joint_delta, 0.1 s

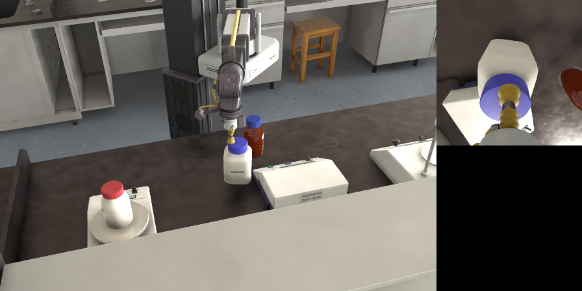R joints 59 96 85 114 0 -96 70, 395 -582 1033, 0 0 -100, -78 63 0, 0. Torso joints 657. Camera 1039 -1507 1837, -49 65 -59, 82 58 -4

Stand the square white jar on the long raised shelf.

R500507500500502494500500
